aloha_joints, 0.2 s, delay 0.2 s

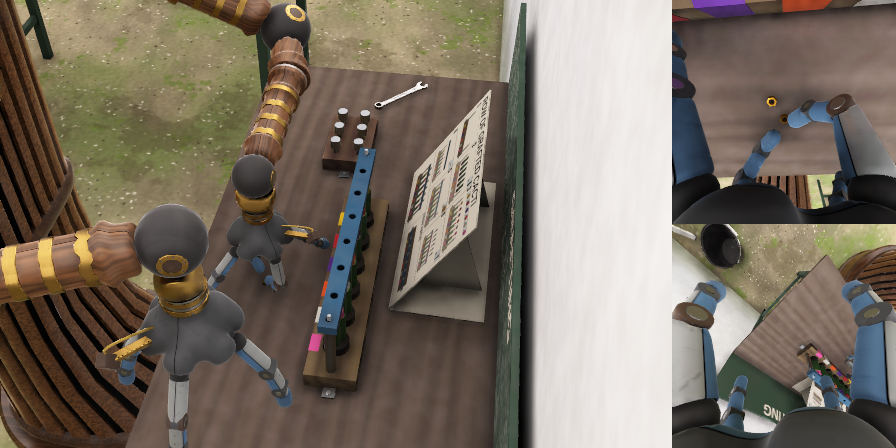R joints 86 94 -82 104 96 -97 -71, 558 -594 380, 0 0 -100, 0 100 0, 195, tips 0 -110 179, 109 0 179, 0 109 179, -109 0 179. L joints 18 63 -104 105 -120 85 43, 494 -86 20, 0 1 -100, 66 -75 -1, 22, tips 0 21 163, 145 0 158, 0 -21 163, -146 0 158. Torso joints 415. Base. Camera 858 -1196 1328, -13 69 -71, 99 17 -2
[0.319, 1.097, -1.811, 1.837, -2.092, 1.490, 0.751, 0.11, 0.000, 0.021, 0.163, 0.145, 0.000, 0.158, 0.000, -0.021, 0.163, -0.146, 0.000, 0.158, 1.502, 1.645, -1.426, 1.815, 1.677, -1.690, -1.246, 1.00, 0.000, -0.110, 0.179, 0.109, 0.000, 0.179, 0.000, 0.109, 0.179, -0.109, 0.000, 0.179, 0.415, 0.000, 0.000, 0.000]

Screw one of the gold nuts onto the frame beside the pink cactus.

[0.317, 1.079, -1.835, 1.806, -2.114, 1.461, 0.740, 0.11, 0.000, 0.021, 0.163, 0.146, 0.000, 0.158, 0.000, -0.021, 0.164, -0.146, 0.000, 0.157, 1.502, 1.645, -1.426, 1.816, 1.677, -1.690, -1.245, 1.00, 0.000, -0.110, 0.179, 0.109, 0.000, 0.179, 0.000, 0.109, 0.179, -0.109, 0.000, 0.179, 0.415, 0.000, 0.000, 0.000]
